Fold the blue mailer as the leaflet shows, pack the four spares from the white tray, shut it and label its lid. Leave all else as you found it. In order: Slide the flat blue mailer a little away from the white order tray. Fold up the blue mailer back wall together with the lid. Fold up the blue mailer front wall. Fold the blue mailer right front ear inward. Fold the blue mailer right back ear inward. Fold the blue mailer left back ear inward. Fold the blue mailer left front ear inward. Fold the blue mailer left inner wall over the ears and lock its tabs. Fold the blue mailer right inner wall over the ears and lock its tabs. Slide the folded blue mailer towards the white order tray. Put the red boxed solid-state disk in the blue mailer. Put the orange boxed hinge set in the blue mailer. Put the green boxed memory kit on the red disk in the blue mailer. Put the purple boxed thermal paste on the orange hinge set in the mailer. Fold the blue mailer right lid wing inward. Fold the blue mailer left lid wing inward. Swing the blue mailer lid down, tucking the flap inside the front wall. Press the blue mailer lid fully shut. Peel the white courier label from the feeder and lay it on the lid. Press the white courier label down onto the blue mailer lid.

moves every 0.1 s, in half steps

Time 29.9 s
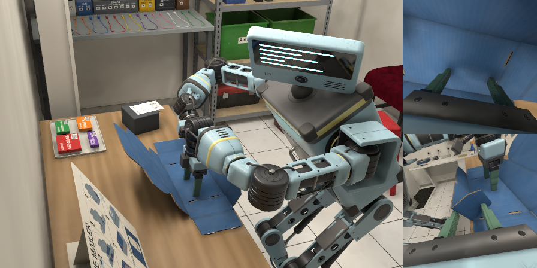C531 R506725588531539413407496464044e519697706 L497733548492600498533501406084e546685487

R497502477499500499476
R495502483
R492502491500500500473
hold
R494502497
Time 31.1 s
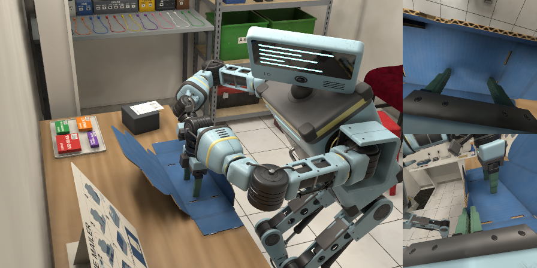C531 R506725584532538413407497464005e517698704 L497732547492600497533500405084e546685487

R507502473 L510506473
R512502461e476496476 L512506463497502497500
R513502451e469494466 L513506454499502499500
R516502445500500500500 L515506446499502499500
R518502441 L515506441
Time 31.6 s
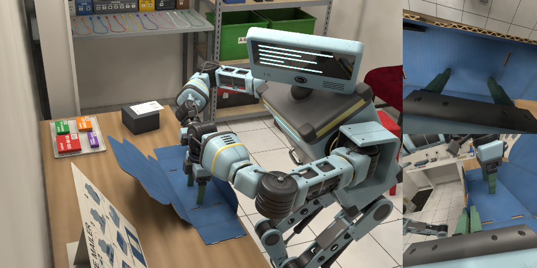C531 R508725574530538413406496466005e511697697 L500732537492600497531500405084e552686479

R518502444501500499500 L515506444497502500500
R518502449501500499500 L512506449
R513502456 L511506456
R510502468500500500500 L508506468497500497500
R506502480 L505508479e509492492
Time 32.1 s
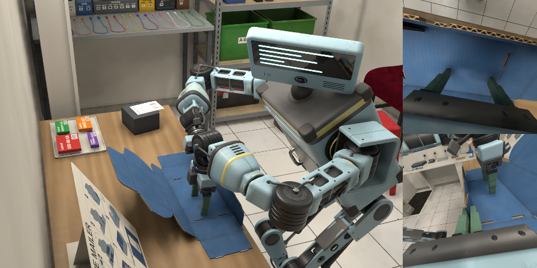C531 R512725562529538412406496467005e504696687 L504732525492600497530499405084e559687470

R503502489 L502518490e504500496
L501528496497500500500
L501530496
hold
hold
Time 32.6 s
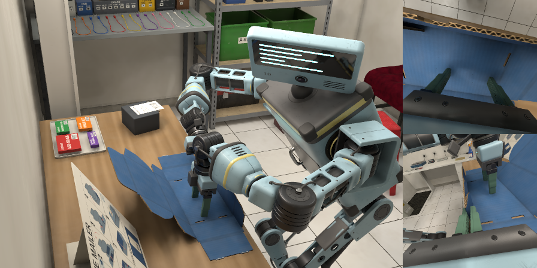C531 R513725561529538412405496468005e504695686 L504733524491600498530501404084e560687469

R489502500494496497540
R479502507490494496540
R481502521497496497540 L501528496
R490498535508498503532
R471492562520500506500
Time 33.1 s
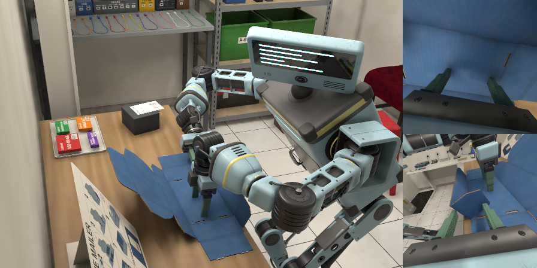C531 R510725566531537412406496465057e506699689 L504733524491600498530501404084e560687469

R442488584530500507506e522446543
R413490579537500509500
R395492558537500509500
R384498518524500505500
R379502481511500500500
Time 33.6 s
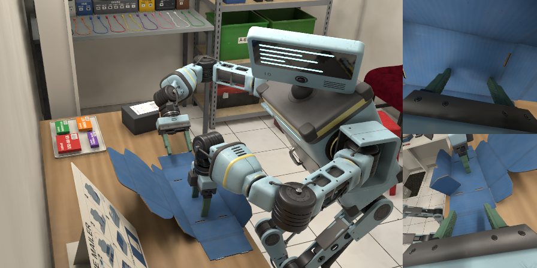C531 R487722582528561426406499465063e507688691 L504733524491600498530501404084e560687469

R378506460e452500410
R382504456501502499500e455500402
R393504459500502497500e465504406
R406504463
R416506462501500499500
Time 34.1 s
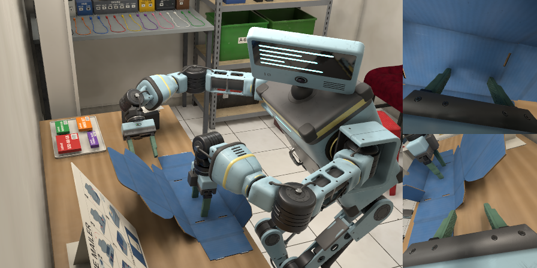C531 R456723571529561427406502465063e496690667 L504733524491600498530501404084e560687469

R430506454499502499500
R444508445497502497500
R465508444494500497500
R495508443492500497500
R523508461493502496500
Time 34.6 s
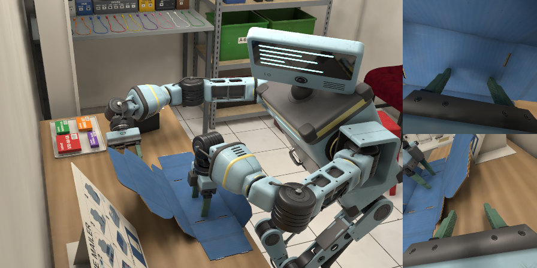C531 R448724557531557424407503465063e494692643 L504733524491600498530501404084e560687469

R544506491
R556502512497500500500
R561502514496500499500
R565508504497498497500e509502561
R565522492497496497500e508508543
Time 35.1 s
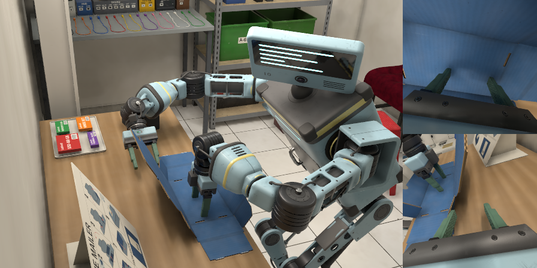C531 R463724559531553421406504466063e495693660 L504733524491600498530501404084e560687469

R553520477492498497500e505516523
R534504472489500497500
R525502465487500496500
R520504464486500494500
R519504468482500493484
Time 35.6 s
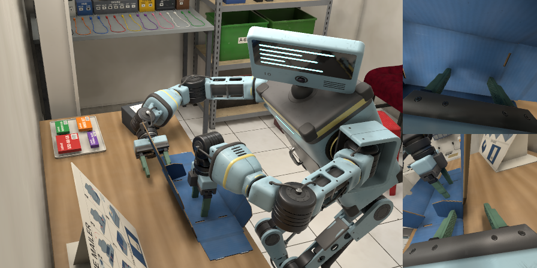C531 R472725552533542416406504465063e496698663 L504733524491600498530501404084e560687469

R522502476480500494500
R527504485485500496462
R527502493490502496500
R527504499494500497463
R514502500
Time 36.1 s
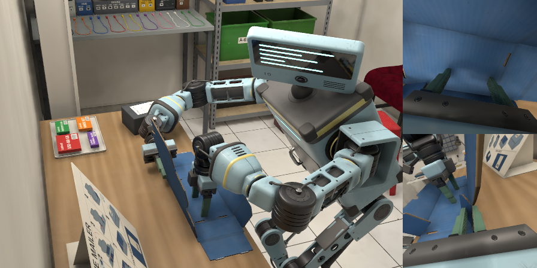C531 R479725550535531412407504464007e498705666 L504733524491600498530501404084e560687469

R504502499
hold
hold
hold
L514510500
L527492502494500497460
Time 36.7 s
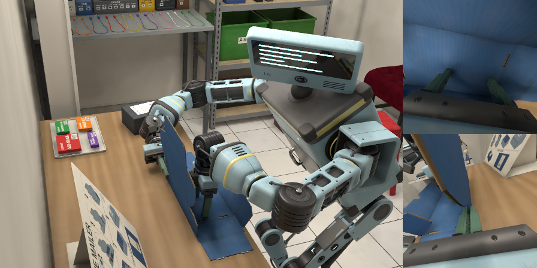C531 R480725550536531412407504464004e498705666 L506732524492600497530500405084e560686469

R496502499 L541470496497502497460
L544450482497500500463
L543458455
L538474435503496497500e557484456
L535484424520474489500e569502450
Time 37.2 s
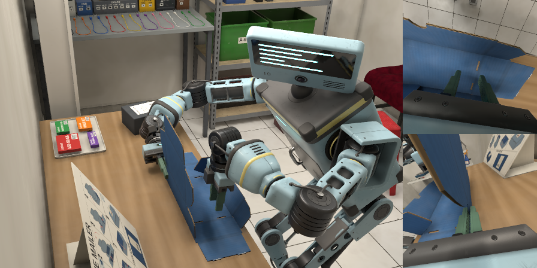C531 R479725550535531411407504465004e498705666 L516724516493600497531499405041e570682461

L534486423534450481500e580512447
L535488424543438475500
L532484424544436477500
L528488423544434477500
L514490425544436477500
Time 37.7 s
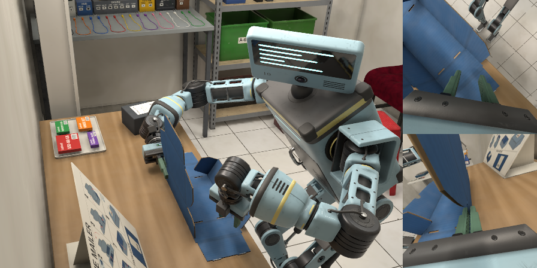C531 R479725550535531411407504465004e498705666 L525720495504594535577519439041e592687449

L478498440544436477500
L443504455544436477500
L424510468544436477500
L421510471544436477500e474516508
L421510473539436477500
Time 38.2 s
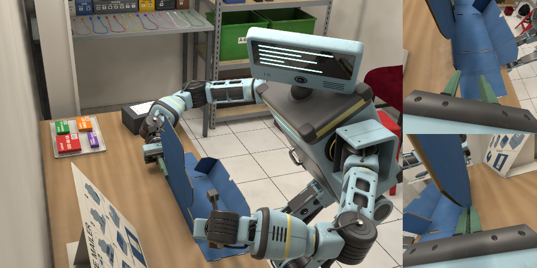C531 R479725550535531412407504465004e498705666 L509720482488568572599508509041e592692449

L420510475530438476500
L421512488517458483500
L425512506506480494500
L442512535503494500500
L462512553506500503500
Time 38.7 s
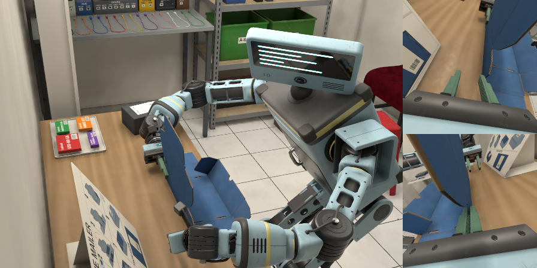C531 R479725550535531412407504465004e498705666 L490723483475560576594495535041e580695455

L477510553507500504500
L489506544507500504500
L522504537506500503500e530504485
L550502532
L552498530504500501500
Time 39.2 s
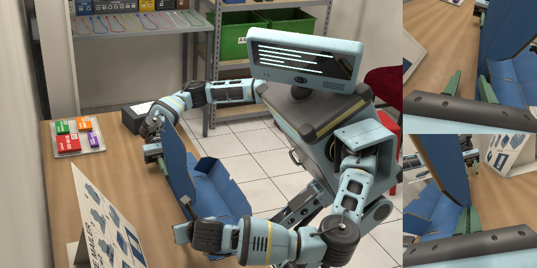C531 R480725550536531412407504463004e498705666 L495724494473556579594496535041e585698453

L536500534507500502500
L522500540508500503500
L515502541510500504500
L506502541513502504500
L497502540513500504500
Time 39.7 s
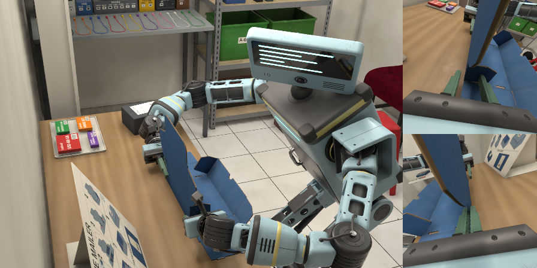C531 R479725550535531412407504464004e498705666 L499724505471547583594496534041e591701450

L487502535517500506500
L484502529521500507489
L483502522518498507500
L484502515514498506480
L487502510508500503500
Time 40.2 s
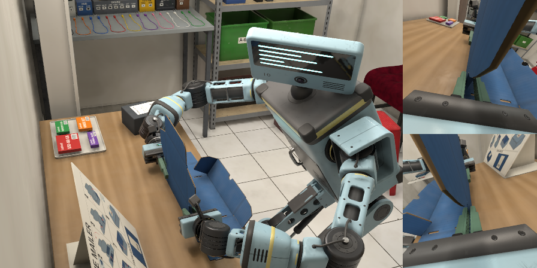C531 R479725550535531412407504464004e498705666 L495725511468532589594496535017e589707453

L491502506504500501491
L496500501501500501483
L500500500500500500500
hold
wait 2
L513500493499498499530
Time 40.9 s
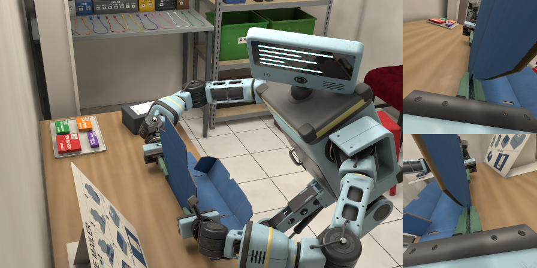C531 R479725550536531412407504464004e498705666 L495725511469531590594496534006e588708453

L526500486496496499500e530484485
L526500475487496496500
L522498465479500493500
L531494442470502490500
L546488419463500488517
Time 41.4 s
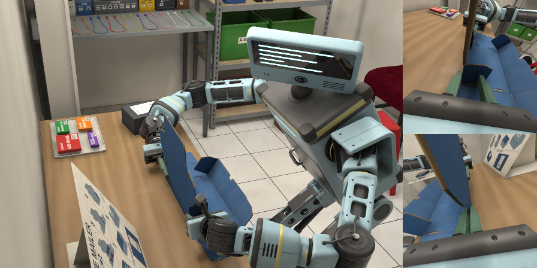C531 R480725550535531412407504464004e498705666 L501724503470546584593496536037e594701450

L568488415469500491500
L583492433477500494500
L594496470
L600498506497502500500
L606502528513502507500
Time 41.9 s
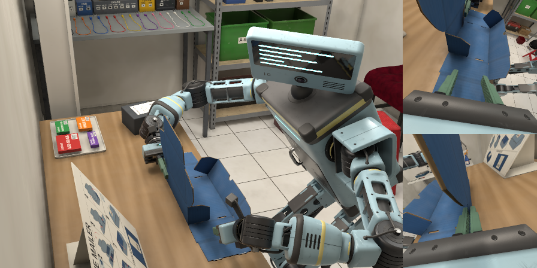C531 R479725550535531411407504464004e498705666 L524722491472561574593499537054e616694445

L606502537525502515500
L606502540532502516500
L600500542531502515500
L576502552521500510500
L549504562511500506500
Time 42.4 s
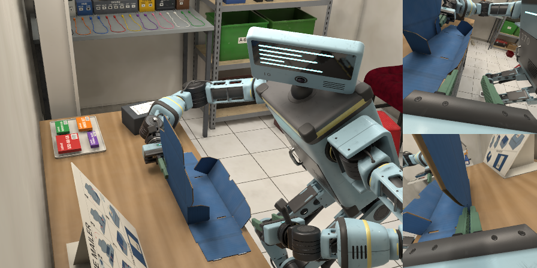C531 R479725550535531411407504465004e498705666 L551723502465539585593502537054e644686449

L518506558
L489506547501502501500
L462504521
L441502496499500499500
L436500492496498499500
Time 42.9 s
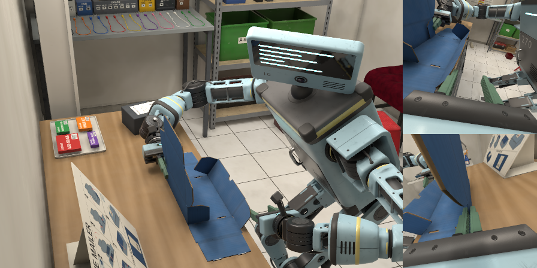C531 R479725550535531411407504465004e498705666 L546724511466537586593502536053e638690447

L442500498493498498500e444522491
L450502509494500497500e448514492
L457502522
L468504531501500501500
L475504535504500501500
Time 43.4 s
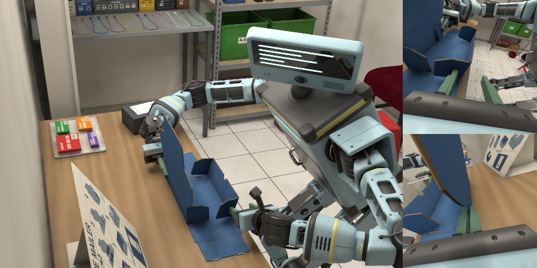C531 R479725550535531411407504465004e498705666 L534724514466540585593503536054e625695445

L483504534508500503500
L484502529510500504486
L486500522508500503500
L484500515507500502468
L486502508506500503500
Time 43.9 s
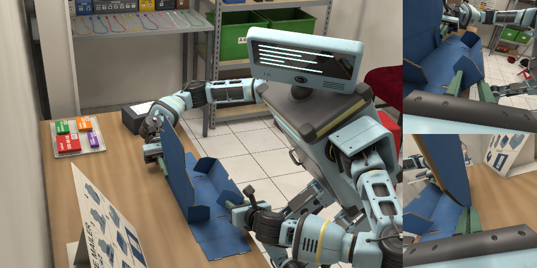C531 R479725550535531412407504464004e498705666 L529724521465533588593502536027e620698445

L489502503503500503490
L492500500500500500478
hold
hold
hold
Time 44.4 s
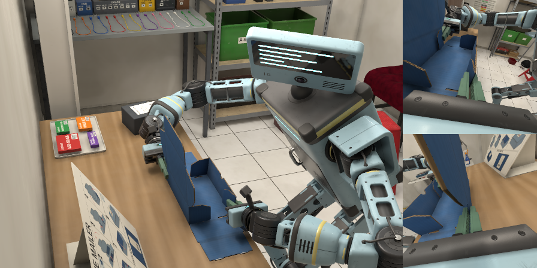C531 R480725550536531412407504464004e498705666 L527724521464532588593503537006e618699445

hold
L497500494501504499540
L495500489499506499540
L505500482493504496540
L519498471489502494540
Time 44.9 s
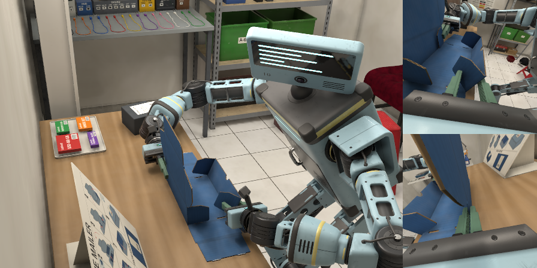C531 R479725550535531411407504465004e498705666 L528724518467535588594503535044e618699445

L522490440486500494529
L514480405485500493460
L493470392479500490460
L473468392475500485460
L473472392471500484460e465480498
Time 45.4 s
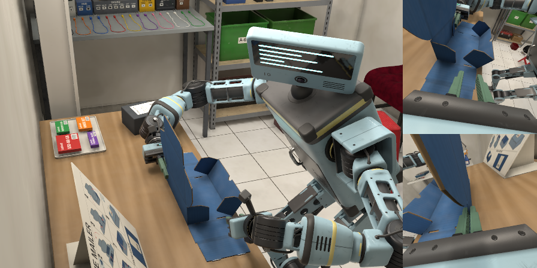C531 R479725550535531411407504465004e498705666 L527718493471554579594500534022e621694445

L487480389472500485471
R499500501499500501500 L512490388483500491500
R499498501496500499500 L528506394
R497496503492502497500 L527536427
R497492503489502497500 L515560466
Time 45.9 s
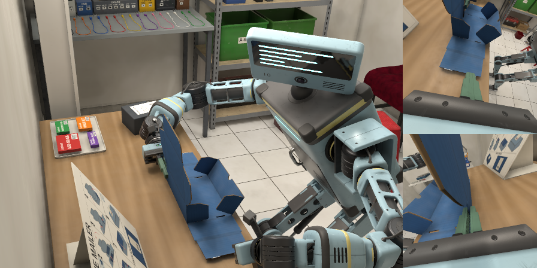C531 R479725550535527410406504465004e498707666 L531721468474563573594499534000e620691445

R499492504490500498500 L501564499
R500492503493500498500 L494550517
R500496500496500499500 L487530535
L482510548
L481502555e489496500
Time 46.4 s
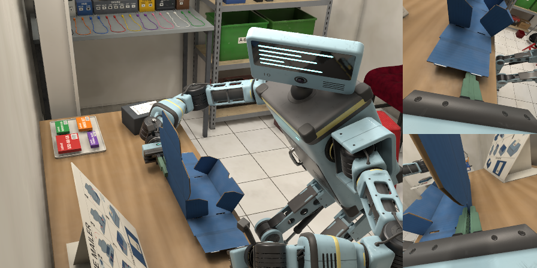C531 R479723551535523409406504465004e499709667 L528730476474563573594499534000e619694445

L481498552499500501500
R501502499501500501500 L487482535497504506500
R504504496506500503500 L493464518494512511500
R504506493508500503500 L493448515490526524500
R503508494510500502500 L490440521484538538500
